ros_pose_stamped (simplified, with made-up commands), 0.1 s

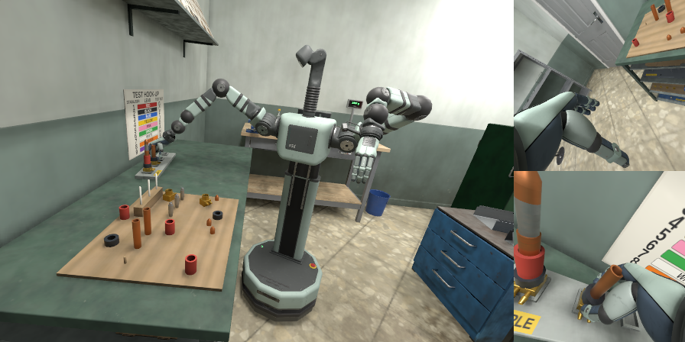R 407 -677 62, 33 8 -94, 22 -98 0, 36, tips 13 15 104, 20 64 105, 5 64 105, -8 36 47. L 504 266 243, 0 0 -100, -100 0 0, 81, tips 13 10 103, 18 -89 104, 3 -89 105, -11 -90 102. Base. Camera 1244 234 455, -87 -35 -34, -41 91 11
right_pose: {position: {x: 0.4066, y: -0.6766, z: 0.0617}, orientation: {x: -0.980, y: -0.106, z: -0.169, w: 0.021}}
right_gripper: {position: 0.0364}
right_thumb: {thumb_x: 0.0129, thumb_y: 0.0148, thumb_z: 0.1043}
right_index: {index_x: 0.0199, index_y: 0.0638, index_z: 0.1052}
right_middle: {middle_x: 0.0050, middle_y: 0.0640, middle_z: 0.1047}
right_ring: {ring_x: -0.0083, ring_y: 0.0357, ring_z: 0.0472}
left_pose: {position: {x: 0.5038, y: 0.2662, z: 0.2427}, orientation: {x: 0.707, y: -0.707, z: 0.000, w: 0.000}}
left_gripper: {position: 0.0806}
left_thumb: {thumb_x: 0.0126, thumb_y: 0.0103, thumb_z: 0.1033}
left_index: {index_x: 0.0177, index_y: -0.0890, index_z: 0.1043}
left_middle: {middle_x: 0.0034, middle_y: -0.0895, middle_z: 0.1053}
left_ring: {ring_x: -0.0106, ring_y: -0.0901, ring_z: 0.1021}
base: {forward: 0.0000, left: 0.0000, turn_left: 0.000}

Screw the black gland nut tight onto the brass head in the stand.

right_pose: {position: {x: 0.4073, y: -0.6776, z: 0.0616}, orientation: {x: -0.935, y: -0.312, z: -0.161, w: 0.052}}
right_gripper: {position: 0.0402}
right_thumb: {thumb_x: 0.0129, thumb_y: 0.0125, thumb_z: 0.1044}
right_index: {index_x: 0.0198, index_y: 0.0654, index_z: 0.1052}
right_middle: {middle_x: 0.0050, middle_y: 0.0656, middle_z: 0.1048}
right_ring: {ring_x: -0.0083, ring_y: 0.0347, ring_z: 0.0492}
left_pose: {position: {x: 0.5042, y: 0.2661, z: 0.2424}, orientation: {x: 0.707, y: -0.707, z: 0.000, w: 0.001}}
base: {forward: 0.0001, left: 0.0000, turn_left: 0.000}
